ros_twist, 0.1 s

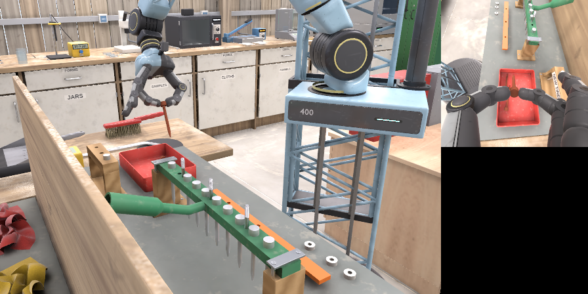R 270 -450 202, 46 45 -77, 78 -62 10, 13, tips 0 -20 157, 30 95 176, 0 17 159, -30 103 174. Camera 1210 144 495, -85 -38 -36, -40 92 -1

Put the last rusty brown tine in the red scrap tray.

twist: {linear: {x: -0.025, y: -0.021, z: -0.213}, angular: {x: 0.22, y: -0.14, z: 0.00}}
gripper: {position: 0.000}
thumb: {thumb_x: 0.000, thumb_y: 0.000, thumb_z: 0.000}
index: {index_x: 0.000, index_y: 0.000, index_z: 0.000}
middle: {middle_x: 0.000, middle_y: 0.000, middle_z: 0.000}
ring: {ring_x: 0.000, ring_y: 0.000, ring_z: 0.000}
